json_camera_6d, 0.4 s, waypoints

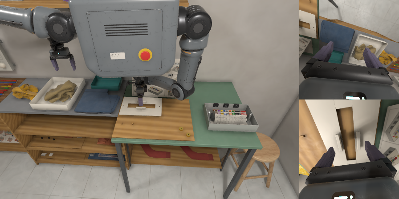R -61 -1 1315, 3 76 64, 2 -65 76, 94. L -508 -191 1101, 2 77 64, -100 3 0, 94. Base. Camera 926, -3 -77 -64
{"right": {"position": [-0.061, -0.001, 1.315], "rotation": [-0.999, 0.009, 0.033, 0.019, -0.645, 0.764], "gripper": 0.094}, "left": {"position": [-0.508, -0.191, 1.101], "rotation": [0.023, 0.642, -0.766, -0.999, 0.033, -0.002], "gripper": 0.094}, "base": [0.000, 0.000, 0.000]}

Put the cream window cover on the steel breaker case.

{"right": {"position": [-0.071, -0.001, 1.317], "rotation": [-0.996, -0.033, 0.081, 0.083, -0.644, 0.760], "gripper": 0.094}, "left": {"position": [-0.508, -0.191, 1.101], "rotation": [0.023, 0.642, -0.766, -0.999, 0.034, -0.001], "gripper": 0.094}, "base": [0.000, 0.000, 0.000]}
